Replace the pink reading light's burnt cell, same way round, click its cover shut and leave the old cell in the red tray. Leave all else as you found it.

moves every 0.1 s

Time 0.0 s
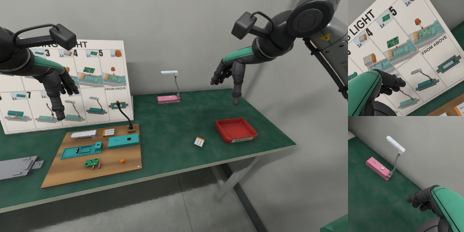C541 R543550337500600500473500596096t515488623i521606624m504606625r487607622l472604602e612549280 L433559323500600499527499404096t515512623i521394624m504394625r488393622l472396602e387548243

hold
R500495499e501495498 L500495499e502502501
R500487498501500500500e502484495 L500486498501500500500e508503503
R501478498e503475493 L501478498e513499503
R501474498e501471494 L501475498e515494502
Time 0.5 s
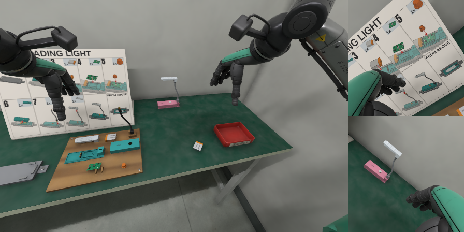C539 R542550339500600501472499596096t515488623i521606624m504606625r487607622l472604602e612549282 L432559325501600500527500404096t515512623i521394624m504394625r488393622l472396602e389555246

R500476499e500472495 L500477499e515492502
R499482501e500475495 L499483501e515494501
R499491502499500500500e501482495 L499492502499500500500e514500501
R499499502 L499500502e510505502
Le505506502
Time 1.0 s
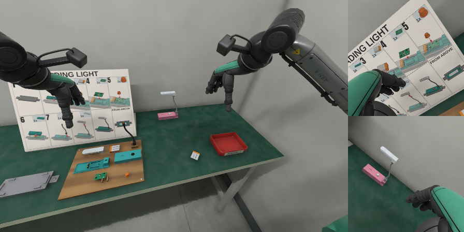C537 R540555345501600500472500596096t515488623i521606624m504606625r487607622l472604602e610549285 L430563330501600500528499404096t515512623i521394624m504394625r488393622l472396602e394564251

hold
hold
hold
B500497497
B501487486
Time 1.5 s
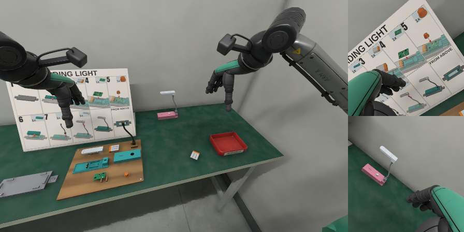C537 R540554345501600500472500596096t515488623i521606624m504606625r487607622l472604602e611549285 L430563330501600500528500404096t515512623i521394624m504394625r488393622l472396602e395564251

B501473471
B501460458
B501453451
B501452450
R500499499 B500458455
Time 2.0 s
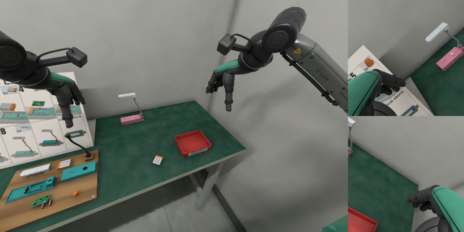C537 R540555344500600500472500596096t515488623i521606624m504606625r487607622l472604602e606549285 L430563330500600499527499404096t515512623i521394624m504394625r488393622l472396602e390564248

B500469467
B500485483
hold
hold
hold
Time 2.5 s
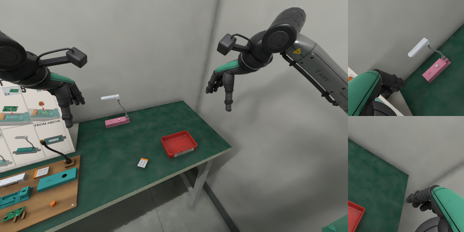C537 R540554345501600500472500596096t515488623i521606624m504606625r487607622l472604602e611549285 L430563330501600500528500404096t515512623i521394624m504394625r488393622l472396602e395564251

hold
hold
hold
hold
hold
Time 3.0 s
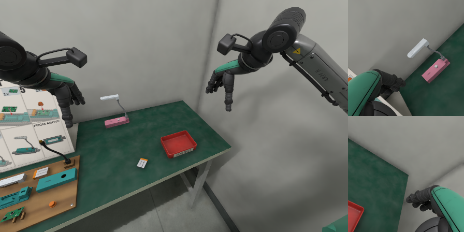C537 R540554345500600500472500596096t515488623i521606624m504606625r487607622l472604602e611549285 L430563330501600500528500404096t515512623i521394624m504394625r488393622l472396602e395564251

Ri499500500m500496500
Ri498500500m500476497r500484501l500495502
Ri496500500m501449480r500456492l502471507
Ri495500500m502445456r502438465l506442491
Rm502466456r503452448l507442463
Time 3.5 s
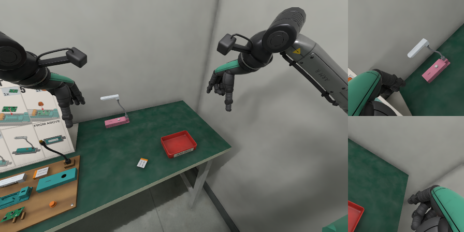C537 R540554345500600500472500596074t515488623i516605624m505549594r488550601l475558603e611549284 L430563330501600500528500404096t515512623i521394624m504394625r488393622l472396602e394564251

Rm501488473r502478457l505467455
Rl501493467
Rm500499495r500500495l500500489
Rr500500498l501500498
Rr500500498l500500498 Li499500500m500504500
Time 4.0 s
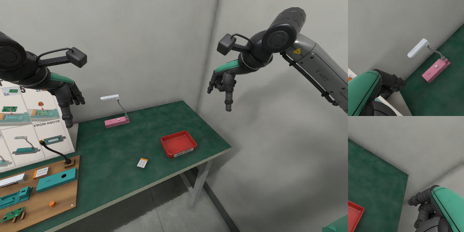C537 R540554345500600500472500596071t515488623i515604624m506544575r490539569l479539562e611549285 L430563330501600500528500404096t515512623i521394624m504394625r488393622l472396602e394564251

Rl500500498 Li498500500m500524497r500516501l500505502
Rr500500498 Li496500500m501551480r500544493l502529507
Rr500501499l500500499 Li495500500m502555456r502562465l506558491
Rr500501499 Lm502534456r503548448l507559463
Lm501512473r502520457l505533455
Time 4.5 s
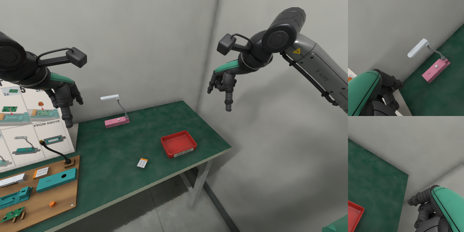C537 R540554345500600500472500596071t515488623i515604624m506544574r490540566l478539560e611549285 L430563330501600500528500404072t515512623i516396624m506455581r490460580l479461582e394564251

Lr501504481l501507467
Lm500501495r500500497
Rt500502501i500498501 Lt500499500i500502500r500500495l500500495
R497502501500500501500t500507501i500493501 Lt500493501i500507501
R493504503t500512501i500488501 Lt500488501i500512500r500500496
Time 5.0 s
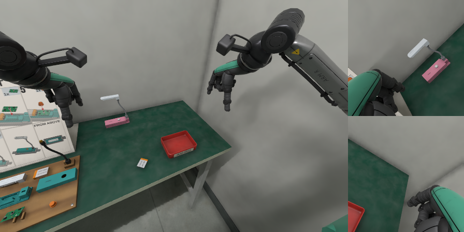C537 R539555345500600500472500596065t515491624i515598626m506544574r490540566l478539560e610549285 L430563330500600500528500404063t515508624i515404627m506456574r490460566l478461560e394564251

R485508507499499503500t500514501i500488500 Lt500485501i500508499
R478512510499498505500i500489500 Lt500487500
R472516512499498506500i500489500 Lt500487500i500506499
R470517514500498506500t500503498i500488500 Lt500488500i500511500
R469518514499498506500t500508500i500489500 Lt500494500i500506500
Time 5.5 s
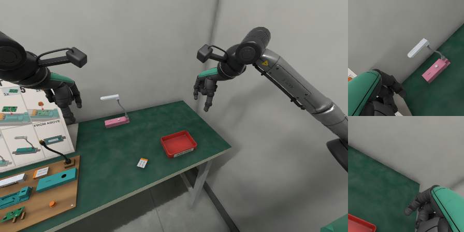C537 R526562351491600498469499595041t515505624i515579626m506544574r490540566l478539560e604554290 L430563330500600500528500404035t515487624i515418625m506456574r490460566l478461560e394564251

R469518514499498507500t500511500i500490500 Lt500496500i500506500
R468518514499498507500t500511500i500495500 Li500504500
R469517514500498507500t500509500i500497500 Lt501484498i501518498m500500498r500500498l501499498
R469518514500497507500t500500499i500496499 Lt500499500i500501500m500501500r500500501l501500500
R469518514500498507500t501513498i502482496m500500498r500500498l501500498 Lm500500501r500500501
